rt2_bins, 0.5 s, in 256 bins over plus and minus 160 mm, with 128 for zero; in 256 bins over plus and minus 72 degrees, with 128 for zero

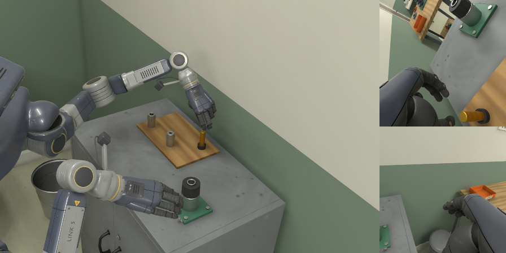R 474 -39 277, 17 50 -85, 98 -2 18, 96, tips 15 -12 123, 21 106 124, 4 106 125, -13 107 122, -28 104 102. L 531 518 136, 28 18 -94, -54 84 0, 32, tips 15 -23 124, 24 -70 125, 6 -71 126, -10 -40 66, -22 -39 60. Base. Camera 630 -848 1079, -9 81 -58, 99 15 6

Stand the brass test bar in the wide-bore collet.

0 128 128 128 128 128 128 0 128 128 128 128 128 128 128 128 128 128 128 128 128 128 128 128 139 115 128 127 132 171 128 128 128 128 128 128 128 128 128 128 128 128 128 128 128 128 128 128
